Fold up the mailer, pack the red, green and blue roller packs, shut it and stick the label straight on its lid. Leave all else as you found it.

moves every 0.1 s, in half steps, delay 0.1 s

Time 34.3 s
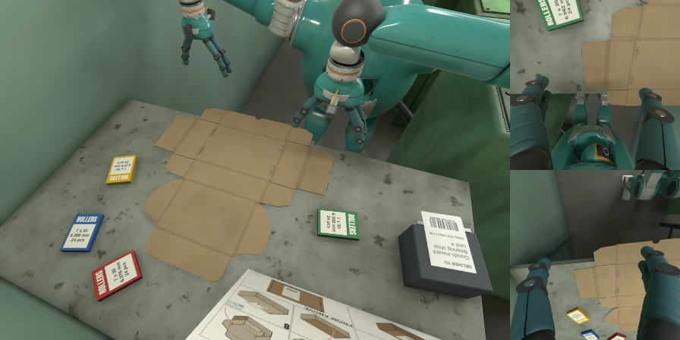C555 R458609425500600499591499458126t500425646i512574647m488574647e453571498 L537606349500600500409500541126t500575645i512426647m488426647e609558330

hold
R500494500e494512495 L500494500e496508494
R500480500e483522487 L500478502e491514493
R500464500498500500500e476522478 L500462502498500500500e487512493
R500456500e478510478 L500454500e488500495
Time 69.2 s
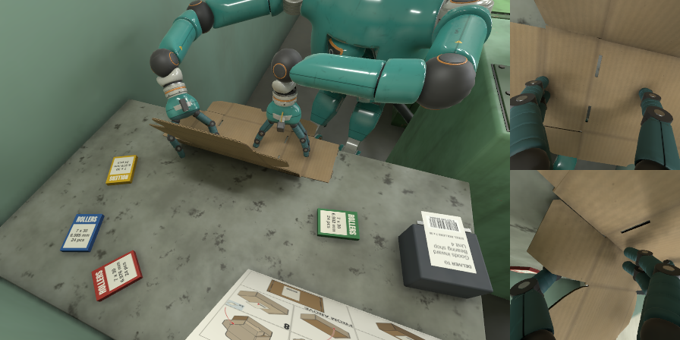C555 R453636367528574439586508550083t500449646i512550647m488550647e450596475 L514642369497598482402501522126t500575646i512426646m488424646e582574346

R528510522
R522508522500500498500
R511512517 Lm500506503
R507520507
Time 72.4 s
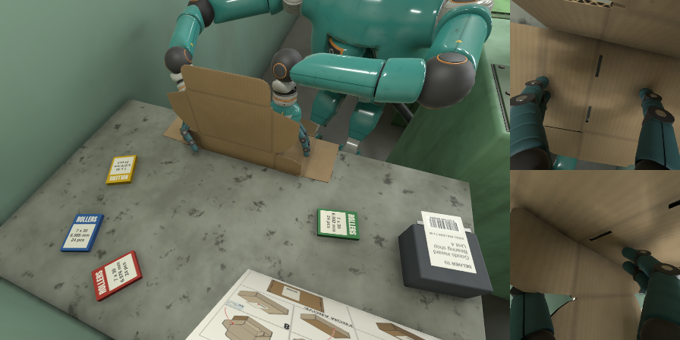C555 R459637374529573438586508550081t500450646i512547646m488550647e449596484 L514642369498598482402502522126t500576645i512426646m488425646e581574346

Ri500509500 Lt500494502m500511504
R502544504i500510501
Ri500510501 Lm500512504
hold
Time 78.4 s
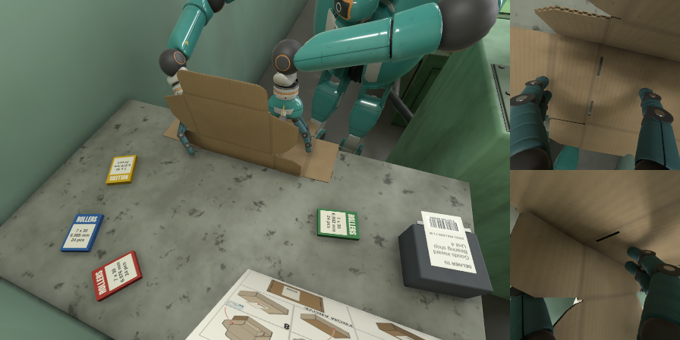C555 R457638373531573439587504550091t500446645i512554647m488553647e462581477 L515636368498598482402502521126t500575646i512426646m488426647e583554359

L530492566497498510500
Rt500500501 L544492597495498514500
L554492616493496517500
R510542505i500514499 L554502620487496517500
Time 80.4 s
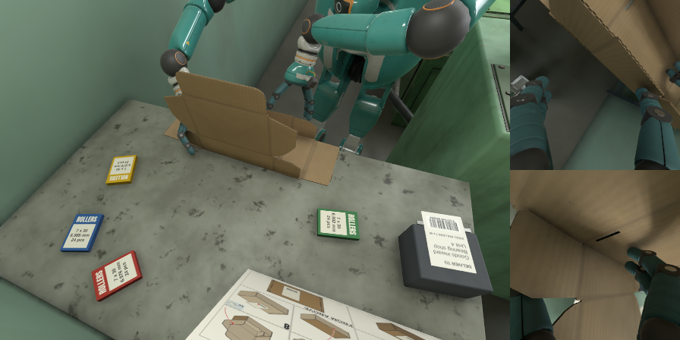C555 R458638372531573439587505549090t500446645i512554646m488553647e462581477 L520636400474591468409466475126t500571647i512426646m488426647e579559364

Ri500511500 L469504466533466489500
Rt500500501 L480512476519480492500t500506498
L491516487
L498512494
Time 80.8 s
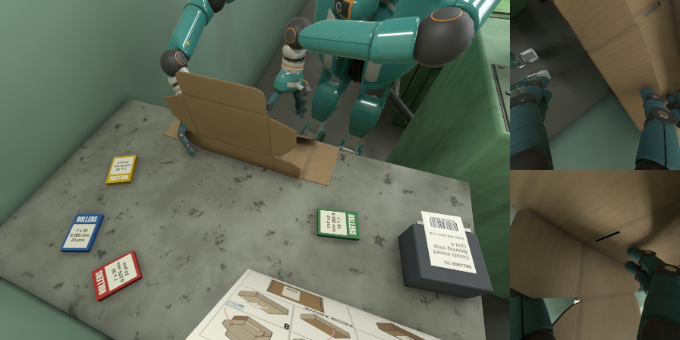C555 R458638372531573439587505549091t500446645i512554646m488553647e462581477 L516637396485597481415477452126t500578644i512426646m488426647e581563362

Lt500502499
Lt500501500
Lt500499500
Lt500499501
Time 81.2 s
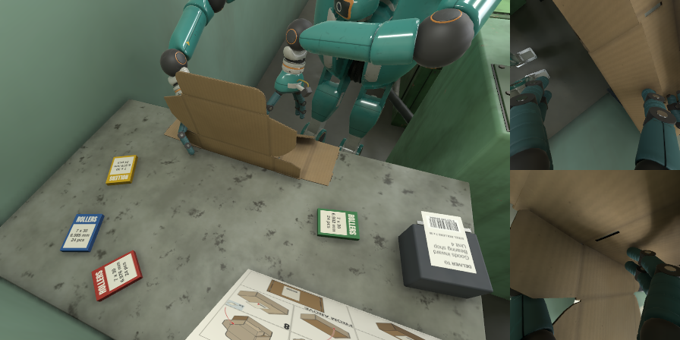C555 R458638373531573439587505549091t500445646i512553646m488553647e462581477 L516638396484597480416476452126t500579644i512426646m488426647e582563362

Lt500498501
Lt500498501
Lt500497501
Lt500497501
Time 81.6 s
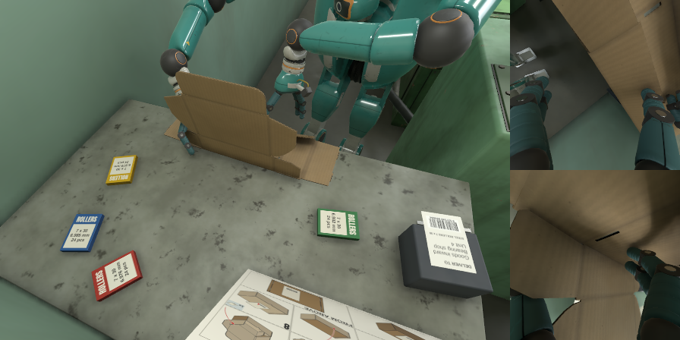C555 R458638373531573439587505549091t500445646i512553646m488553647e462582477 L516638396483597480416475452126t500578644i512426646m488426647e582563362

Lt500496501
Rt500501500
Lt500496502
L500506496t500495502
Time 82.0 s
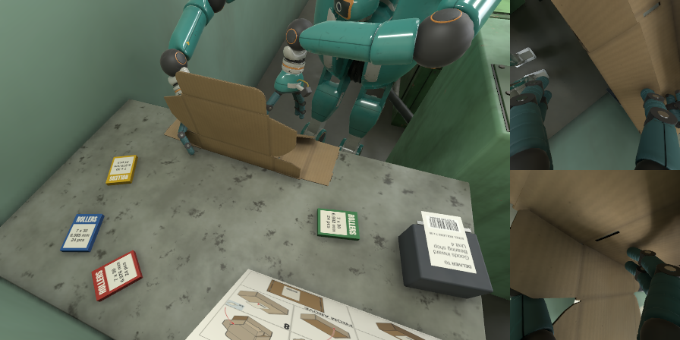C555 R458638373531573439587505549091t500446646i512553646m488553647e462581477 L516638396483596480416475452126t500577644i512426646m488426647e582563362

Ri500511500 L504498504496506500500
L515488513488514505500t500495502
L528490526480524506500t500496502
L543494533478528500500e489478507
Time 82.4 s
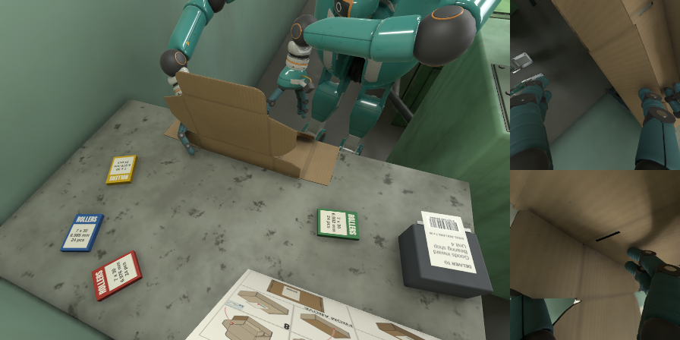C555 R458638372531573439587505549091t500446645i512554646m488553647e462581477 L518636398478594475413469460126t500574646i512426646m488426647e582562361

L561490529488520475500e483470511
L576480518500508450500t500501500
L584478501505506441500t500502499
L587480485508514447500t500503499
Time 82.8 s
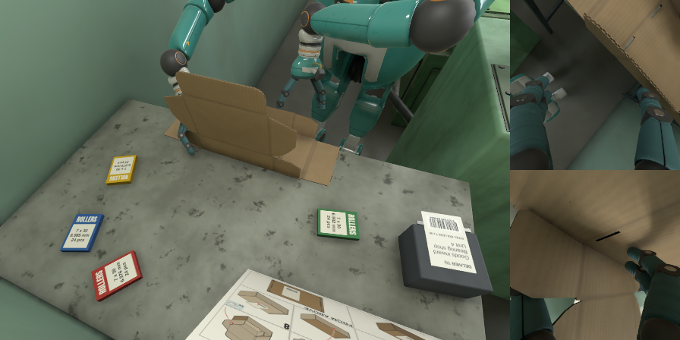C555 R458638372531573439587505549091t500446645i512554646m488553647e462581477 L533633403496595470404487474126t500573647i512426646m488426647e579556363

Ri500510501 L591492460511528467500
L589504440515538487500
L568516428514540495500
L538520427512538497500
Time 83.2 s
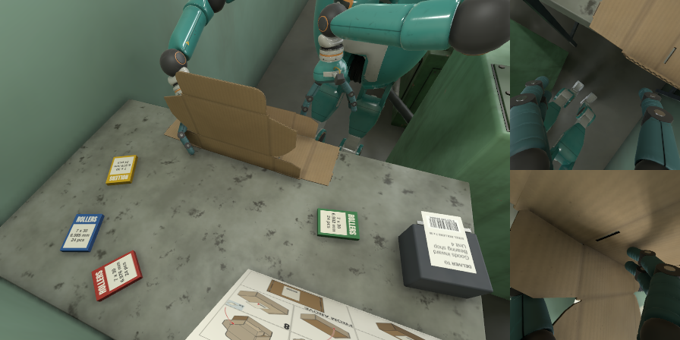C555 R458638373531573439587505549090t500446645i512554647m488553647e462581477 L552632394508597476400508497126t500575646i512426646m488426647e590553355

L502510424512528497500
L475494422512520497500
L454488426514520497500
Ri500510500 L440490435518522497500
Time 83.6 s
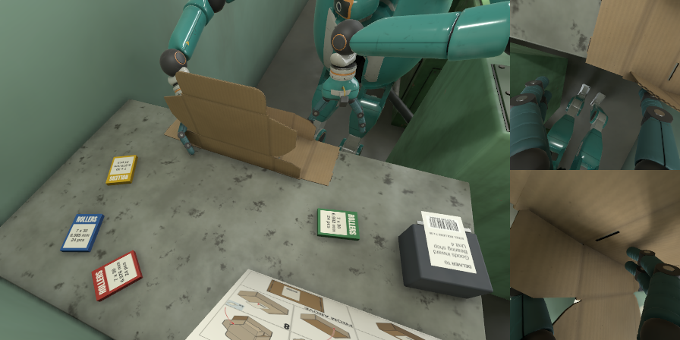C555 R458638373531573439587505549090t500446645i512553647m488553647e462581477 L552633378506598484402509518126t500575646i512426646m488426647e606551347

L426496452520526494500t500501499
L419504473520528494500
L421512497520526494500t500502499
Ri500510500 L431518512519520492500
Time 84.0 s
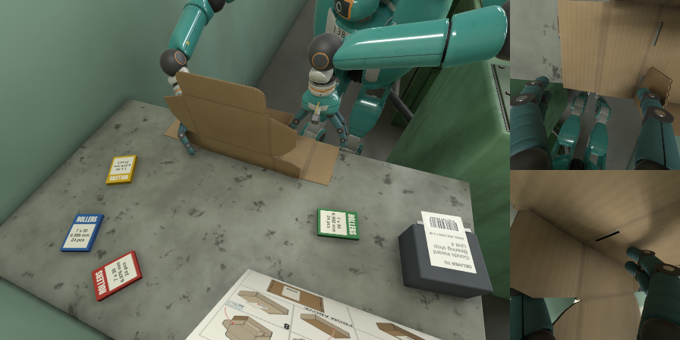C555 R458638373531573439587504549090t500446645i512553647m488553647e462581477 L537632370508600497408509537126t500573646i512426646m488426647e601552349

Ri500510499 L446522523519516490500t500503498
L462522525517512493500
L481516516510506495500t500503499
hold
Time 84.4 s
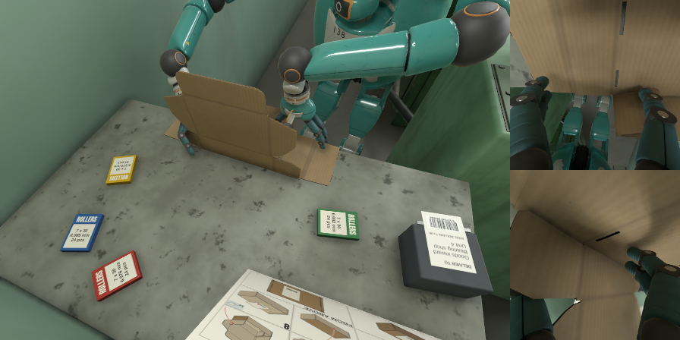C555 R458638372531573439587505549091t500446645i512554646m488553647e462581477 L527636375514599509413508548126t500575645i512426646m488426647e589559355

hold
Rt500500501 L498502496498500502500
L493504485485500509500
L489504469467498517500t500499500
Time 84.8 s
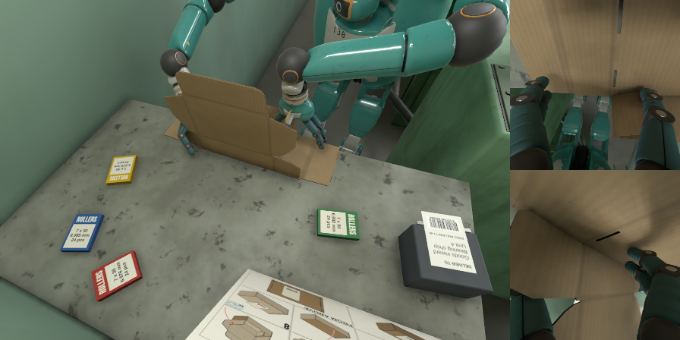C555 R458638372531573439587505549091t500445646i512554646m488553647e462581477 L526636375513599507413508548126t500577645i512426646m488426647e589559356

Rt500501500 L498502448454498524500
Ri500509501 L510498433450498526500
Rt500502500 L534492429462500521500e548464472
L554486429479502512500e565466466
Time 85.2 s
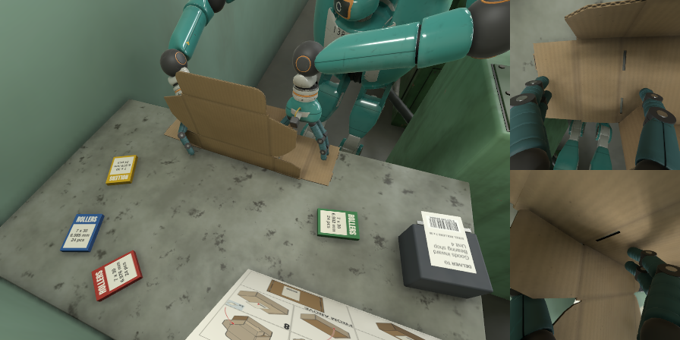C555 R458638372531573439587505549091t500445646i512554646m488553647e462581477 L527636362496597475411508545126t500576645i512426646m488426647e593554353

Ri500509501 L571484434496502502500t500499501e581472465
Rt500501500 L579484439508502495500
L577486437517504489500
L564488430521506486500
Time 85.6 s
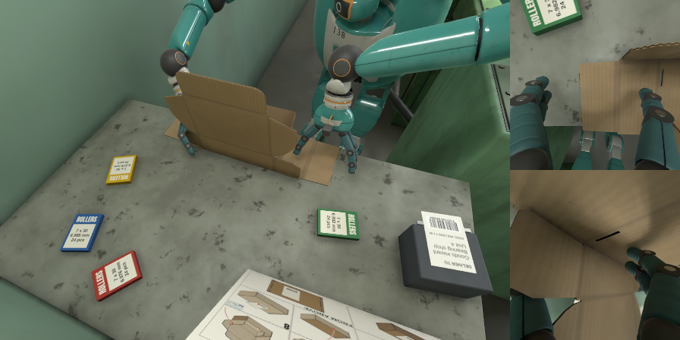C555 R458638373531573439587505549090t500446646i512554647m488553647e462581477 L543632349495596474412508546126t500575646i512426646m488426647e610547346

L534494421527506484500
L501500416530506479500
L478502424531508481500
Ri500509500 L463504443525506486500
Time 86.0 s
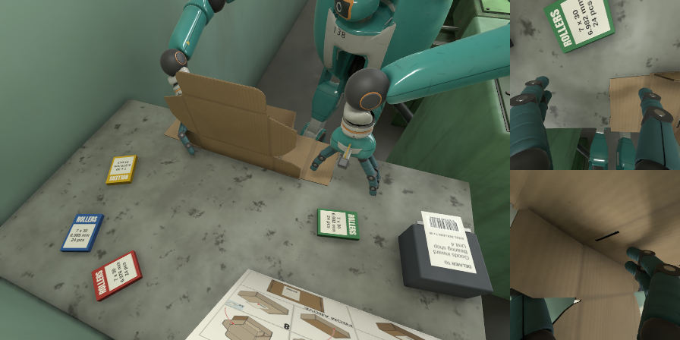C555 R458638373531573439587505549090t500446646i512553647m488553647e462581477 L549631332506600494415509552126t500575646i512426646m488426647e616547344

Rt500500499 L454504458519504486500
L450506478513504491500
L447508512504502498500
L454508530496498500500
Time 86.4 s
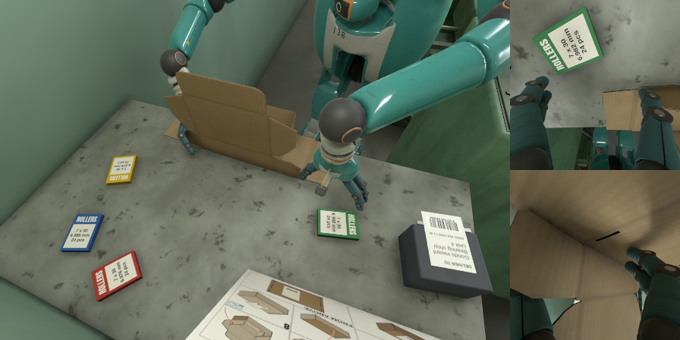C555 R458638372531573439587505549090t500446645i512554646m488553647e462581477 L539631326514599507417508556126t500575646i512426646m488426647e599554350

L473506518
Rt500500501 L492504503
hold
hold
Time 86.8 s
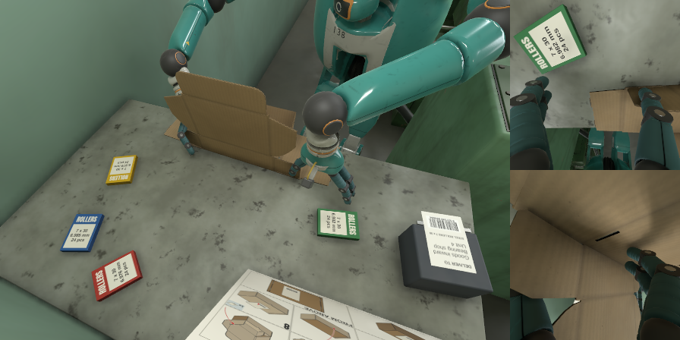C555 R458638372531573439587505549091t500445645i512553646m488553647e462581477 L535632330514599505417509555126t500575646i512426646m488426647e594555352

L506506526494496504500
L515510557487492507500
L514510573477488512500
Ri500508501 L503512584469482517500
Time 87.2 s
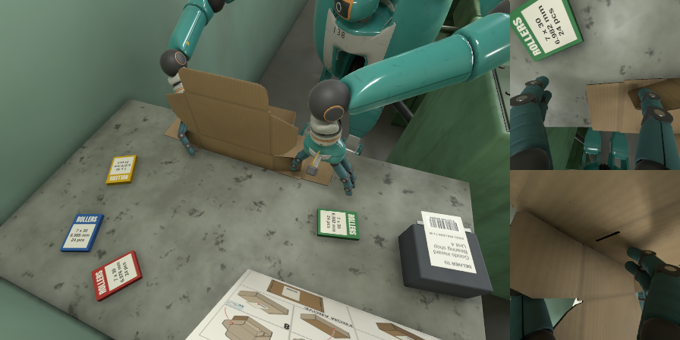C555 R458638372531573439587505549091t500445646i512554646m488553647e462581477 L537633338510600498414509550126t500575646i512426646m488426647e600553349

Rt500501500 L487514587459476519500t500501499
L471520585452470520500
L452522576450466520500
L439522561449460516500
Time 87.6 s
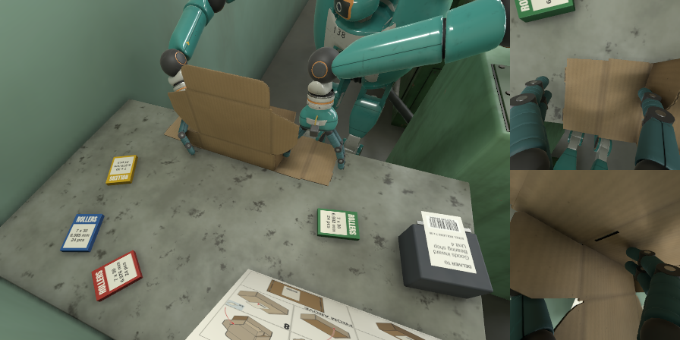C555 R458638373531573439587504550090t500446646i512553646m488553647e462581477 L533636355499594466405509530126t500574646i512426646m488426647e599547350

L435518542457460512500
Ri500510501 L442514521470464506500t500502499
L458508507484474503500
L482506501494488500500
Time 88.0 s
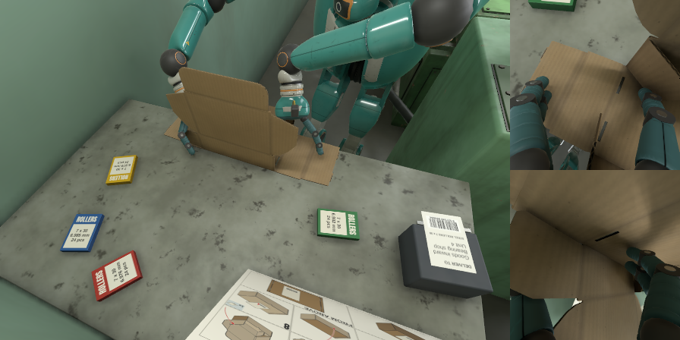C555 R458638373531573439587504549090t500446646i512553647m488553647e462581477 L521639363505581442400507501126t500575645i512426646m488426647e577554365

L496504498t500502500
hold
Ri500510500 L502500504502504500500
L509496515504510500500
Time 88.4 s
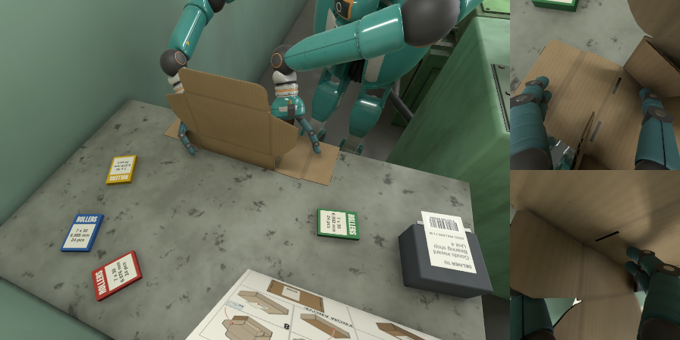C555 R458638373531573439587504550090t500446645i512553647m488553647e462581477 L520639363507580441400507498126t500576645i512426646m488426647e574556368

Rt500499500 L516478523506516500500e515468483
L522454522508518499500e526448474
L525430514510520499500t500499500
L524414504512518497500
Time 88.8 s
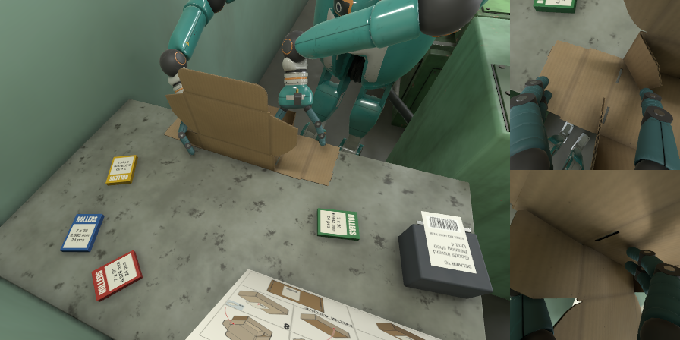C555 R458638373531573439587504550091t500445645i512553647m488553647e462582477 L524631368499583444401506510126t500576645i512426646m488426647e577549364

L541424489510518495500
Ri500510500 L572454474506522498500
L586486473500526496500t500498501i500502501m500502501
Rt500501500 L581504487493524493500t500492503i500506502m500506502
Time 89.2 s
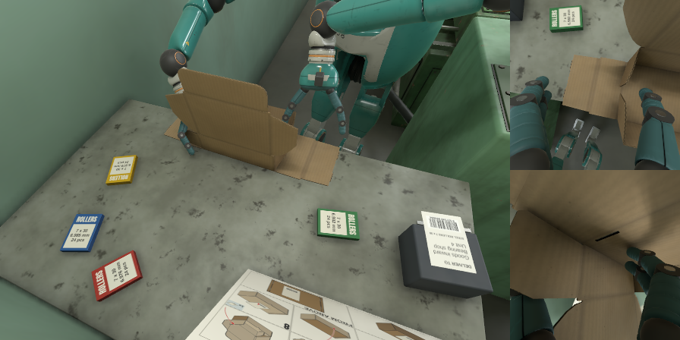C555 R458638373531573439587504550091t500445645i512553647m488553647e462582477 L536618365492586449404507526126t500575645i512426646m488426647e592536355

L563514505489518491500t500496500i500502500m500502500
L544518516487514489500t500490503i500508502m500508502
L534520521485512487500t500501498i500500499m500500499
Ri500510500 L528520526485512489500t500499498i500502499m500502499e461508519
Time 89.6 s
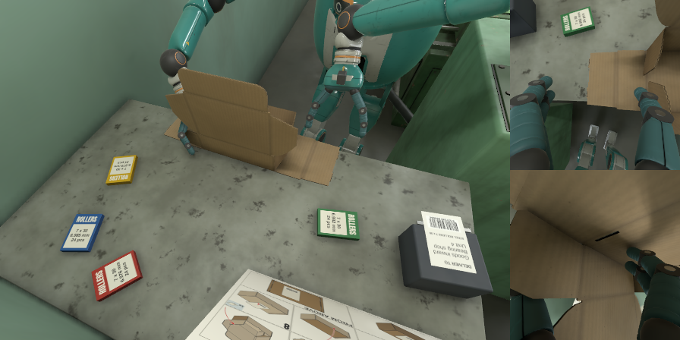C555 R458638373531573439587504550090t500446645i512553646m488553647e462582477 L549620367490582444409516539118t500567648i512432648m488432648e599535351

L522524528485510491500i500501499
L514530529483508491500t500498499i500503499m500503499
L509536531483508491500t500496500i500504500m500504500
L501538534483506493500t500496500i500504500m500504500
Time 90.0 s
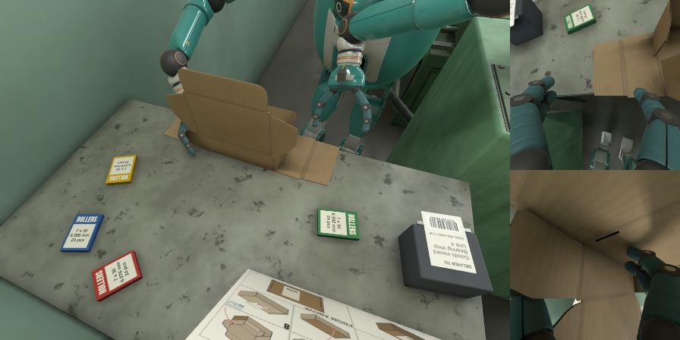C555 R458638373531573439587504550090t500446645i512553646m488553647e462582477 L554625373491575435414527543115t500567645i512435647m488435647e589539356

L495548535484504495500t500497500i500504500m500504500
L493560531484504497500t500498500i500504500m500504500e433548558
L492562519484504501500i500501500m500501500e441540559
L490558505486504505500t500492502i500506501m500507501e463542541
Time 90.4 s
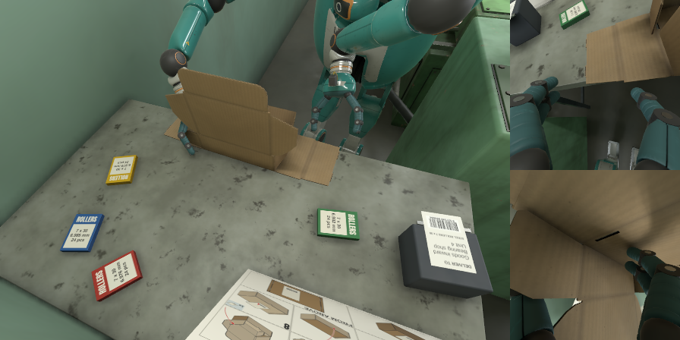C555 R458638372531573439587504550090t500446645i512553646m488553647e462581477 L553636380490566426416534542106t500563646i512439647m488439647e576549366

L494546499492502505500t500499500i500501500m500501500e484538519
L498524496t500495501i500505501m500505501
R507546507 Lt500503499i500498499m500498499
Rt500500501 Lt500502499
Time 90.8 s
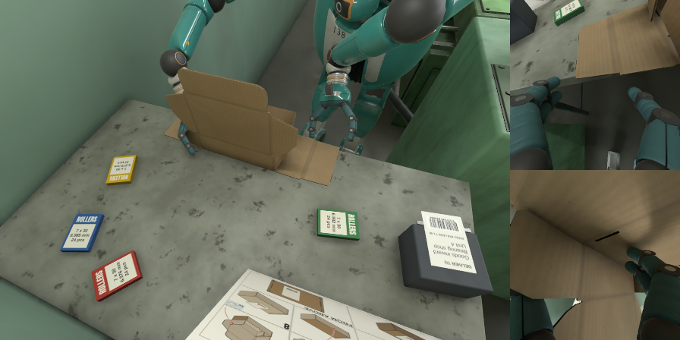C555 R458638373531573439587504550090t500446645i512553646m488553647e462581477 L552643380487562422416535541099t500558647i512443648m488443648e570556372

Lm500497499
hold
hold
L493502483502502500500
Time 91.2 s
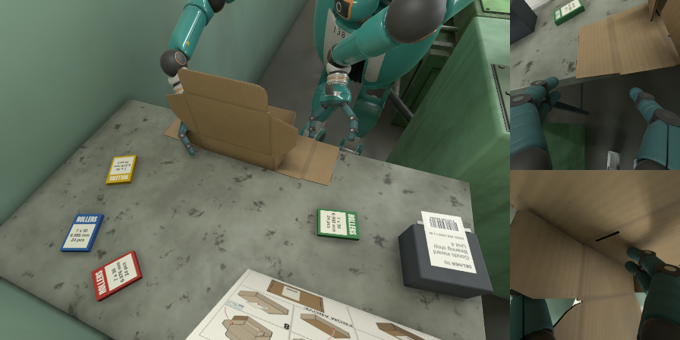C555 R458638373531573439587504549091t500445646i512553646m488553647e462581477 L552643380487562423416534541103t500561646i512440647m488440647e571556372

Rt500501500 L489502467
Rt500501499 L488500455500504500500
L486494453500506500500
L489482467502504502500
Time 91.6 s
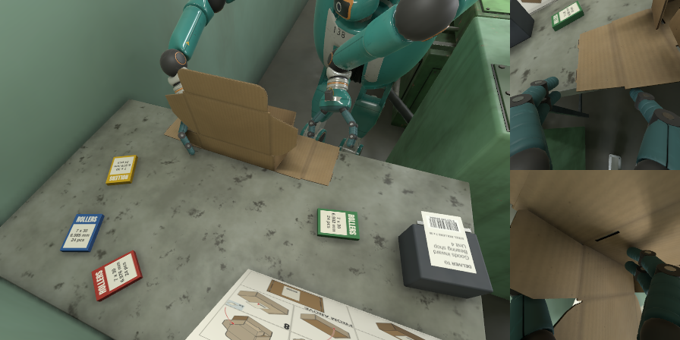C555 R458638373531573439587504549090t500446646i512553646m488553647e462581477 L550643373485562423417534544104t500561646i512440647m488440647e573554369

L495472484506504505500
L495470486514502521500
L495476486525502534500
Rt500499500 L489484493532504542500
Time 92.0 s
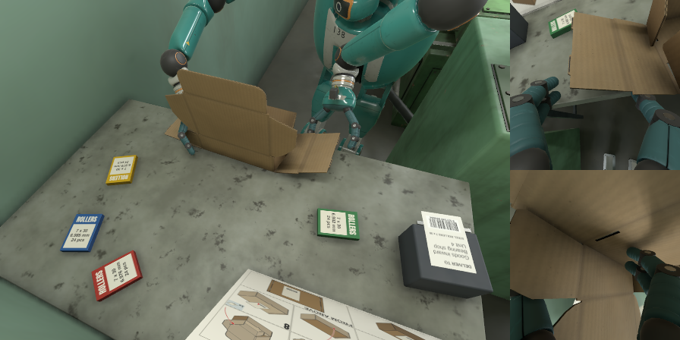C555 R458638372531572439587504549090t500446645i512553646m488553647e462582477 L549638370477566429416523549105t500563645i512440647m488440647e578547363

L484486499536504545500t500496500i500501500m500501500e576484449
L478490504538502545500t500493501i500503501m500503501e578492453
L477490508537500539500t500491501i500506501m500506501
Ri500510501 L480484506541494529500t500490501i500508501m500508501
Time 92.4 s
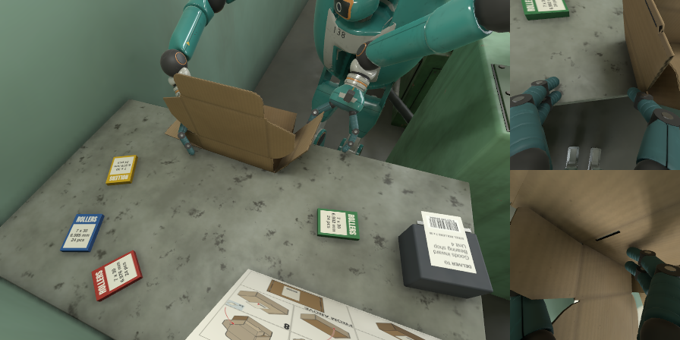C555 R458638372531573439587504549091t500445645i512553646m488553647e462582477 L546636371454571448416483552097t500556646i512442647m488442647e594543353

L488476499544486518500t500490500i500509501m500509501
Rt500501501 L496468494545476506500t500485499i500514500m500514500
L500466494546466498500t500510499i500497499m500496499e542450495
Ri500511500 L494476502544458494500t500517499m500493499e514460503
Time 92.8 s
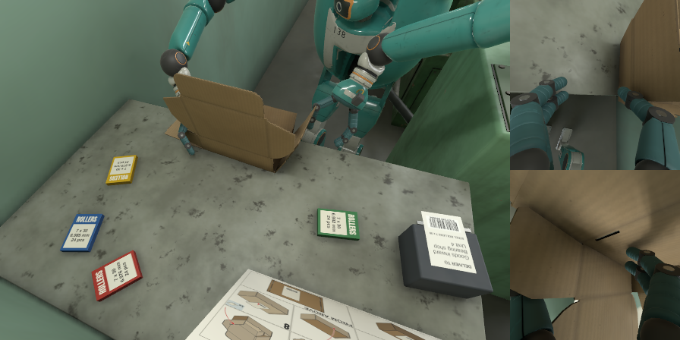C555 R458638372531573439587504549091t500445646i512553647m488553647e462582477 L544630372451580465413461531070t500541646i512454648m488454648e609539347

Rt500501500 L487488509542452493500t500517498i500495499m500494499e496480504
L481492514542450493500t500508498m500500499e490490505
L479492514540448495500i500501500e488496503
L477492512534446497500t500502499e486502503
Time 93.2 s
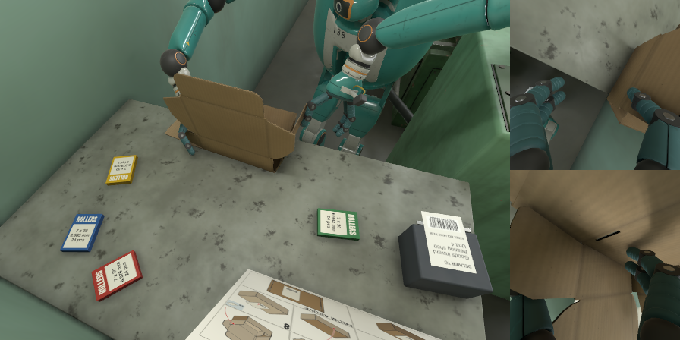C555 R458638372531573439587504549090t500446646i512553647m488553647e462582477 L542627374466591476409462485092t500557645i512448647m488448647e611533347

L473494512530444499500t500501500e478508506
L467498513516442505500t500501500
L465504515501438508500t500504500i500496500m500495500
L463506515493438509500
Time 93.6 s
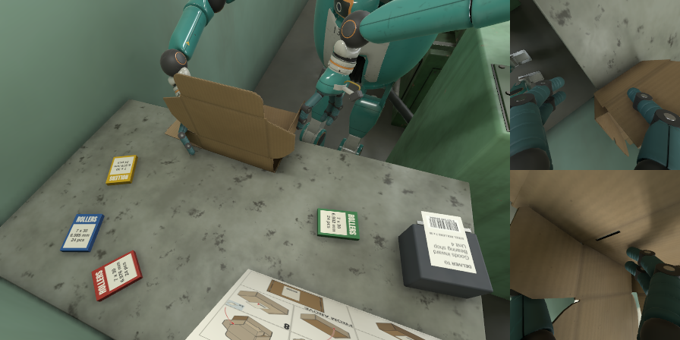C555 R458638372531573439587504549090t500446646i512553647m488553647e462582477 L536626377473594479426466442092t500557645i512448647m488448646e606535349

L459506513491438509500t500504500i500496500e423520535
L451506512489438509500e415518545
L445502509489442509500t500501500
L451500492491474507500
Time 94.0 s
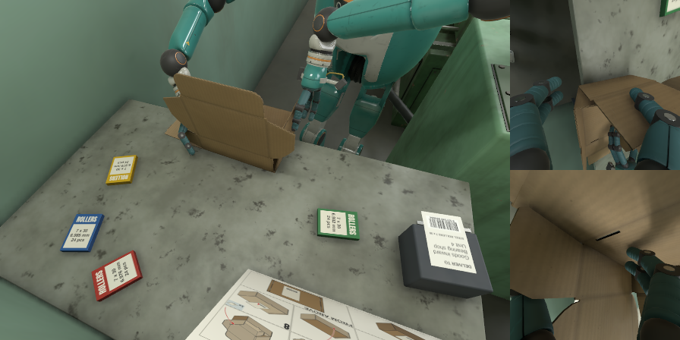C555 R458638372531573439587504549090t500446646i512553647m488553647e462582477 L527626380481590461462456419100t500561645i512444647m488444646e589540356

Ri500511499 L464500477492508503500t500499501
L480500478494514500500
Rt500500499 L491500489498508500500t500499501
L494502497t500499500
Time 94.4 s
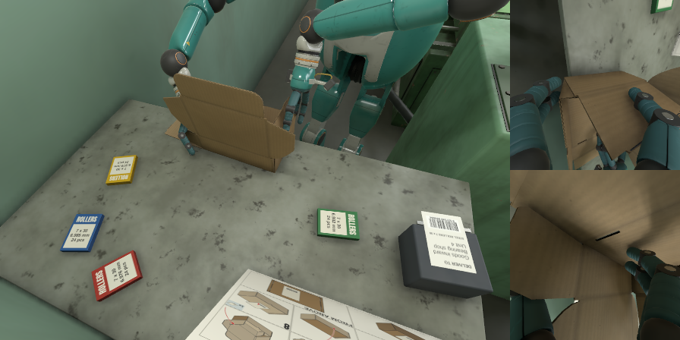C555 R458638372531573439587505549090t500446646i512553646m488553647e462582477 L522626377480587456464452420099t500559646i512444647m488442646e584541360

Lm500502501
Lm500503501
L496502498500506500500
Rt500500501i500511500 L486502495500528500500m500504501
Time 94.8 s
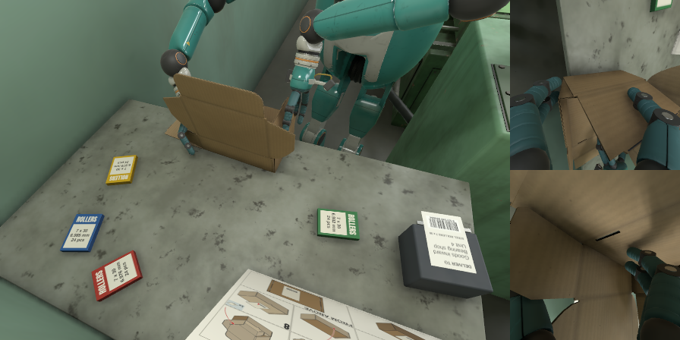C555 R458638372531573438587505549091t500446645i512553646m488553647e462582477 L521626377480587456463451421098t500558646i512444647m488441646e584541359

L477502494502550498500
L474506498505562494500m500505501e527488484
L474512504509562489500t500497500i500503500m500502501e523490486
L478516506515552483500t500493501i500504500m500506501e513498491
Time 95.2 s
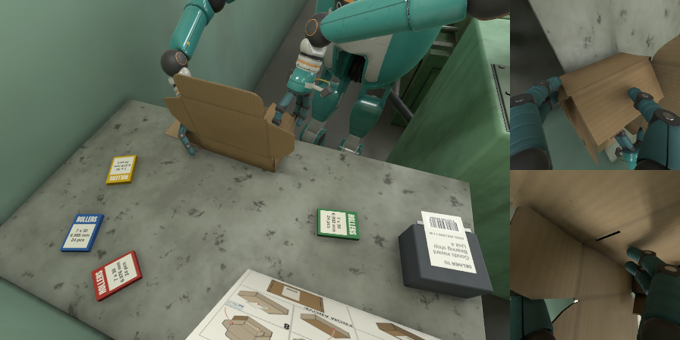C555 R458638372531573438587505549091t500445645i512553646m488553647e462582477 L517626377468589467437455437099t500559645i512444647m488441647e588540357

L484520503516538479500t500479500i500514500m500516501e502506498
L490522501518524476500t500468498i500523500m500525500e490510505
Rt500501501i500511501 L494522502518516474500t500468497i500522500m500525500
L494518500514510477500t500473495i500523498m500525498
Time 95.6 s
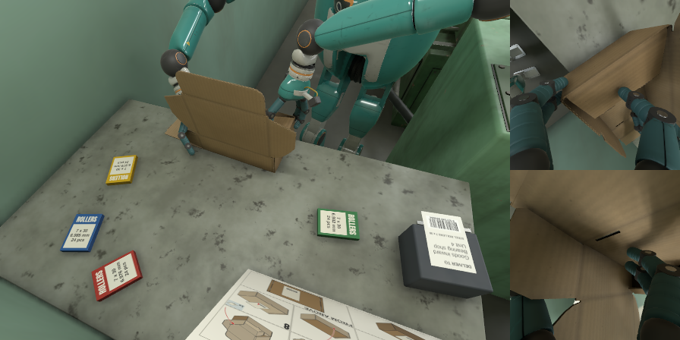C555 R458638372531573438587505549091t500445646i512553646m488553647e462582477 L515630379477596486418473450066t500538645i512455647m488454647e588540356

Rt500501500 L494516499510504481500t500481494i500523496m500522496
R505548508t500501500 L494516499509502485500t500480493i500529494m500528494
L494512497507500489500t500487496i500525495m500523495
Rt500501500 L492510497505500492500t500499501i500516498m500513498
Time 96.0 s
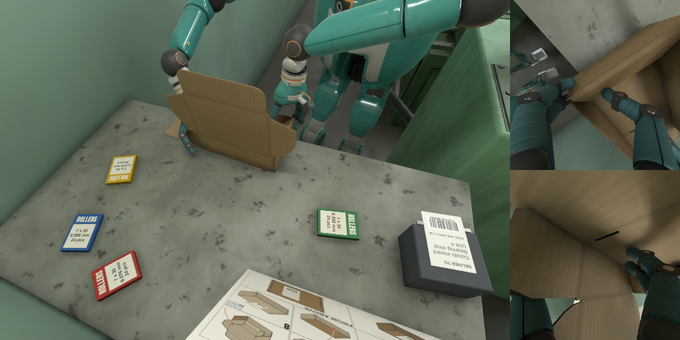C555 R458638372531572438587505549090t500446646i512552647m488553647e462582477 L517632380491599494413489452031t500516640i512466646m488469646e585543358

L490510495505500494500t500511504i500507500m500504500
Rt500501499i500513499 L492512495504500496500t500525505i500494501m500492501
L494512497504498496500t500517504i500501501m500498501
L498512498t500517502i500498500m500495500
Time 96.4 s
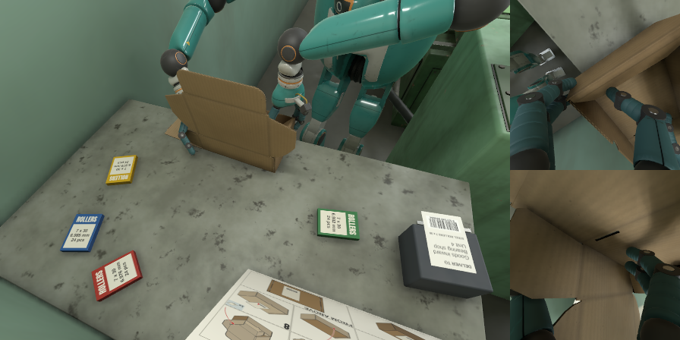C555 R458638372531572438587504549089t500447645i512553647m488553647e462582477 L516633380496600497412495452047t500530645i512464646m488466647e584545359

Rt500499500 L502510502502500498500t500507501i500503500m500500499
L504510502502500498500i500503500m500501500
L504508502502500496500t500494500i500504500m500505500
L504508500t500480496i500511498m500513498
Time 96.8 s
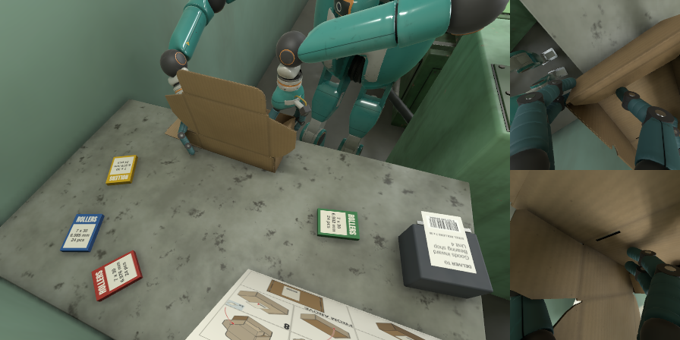C555 R458638372531572439587504549090t500446645i512554646m488553647e462582477 L517634380498600499412498452057t500540646i512465647m488466646e583546359

L504508502t500469491i500519495m500520495
L504506500502500498500t500469489i500521494m500521494
L502504500t500478492i500523494m500522494
L500502498t500485496i500524493m500523493
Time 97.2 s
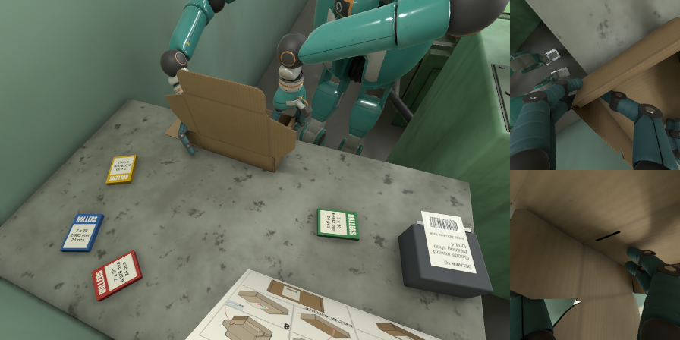C555 R458638372531572439587504549090t500446645i512553646m488553647e462582477 L519635381500600500412500453021t500515640i512475644m488478644e583547359

L502502498500500500500t500489498i500522494m500516496
Rt500500501 L500504498t500492499i500514497m500511497
L500506498t500496500i500509498m500504499
Lt500500501i500506499m500501500
